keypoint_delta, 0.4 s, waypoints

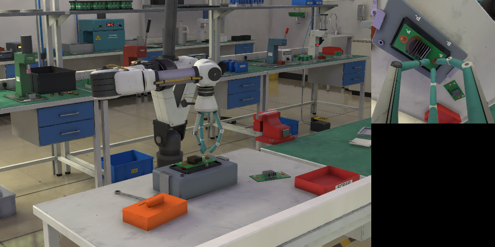R 70 538 1828, 0 100 0, 68 0 73, 21, tips 0 -17 199, 15 8 199, -14 9 199. Base. Camera 671, 0 23 97, 100 1 0

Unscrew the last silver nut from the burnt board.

R504526506492501502506501500t500500500i500500500m500500500 B500500500
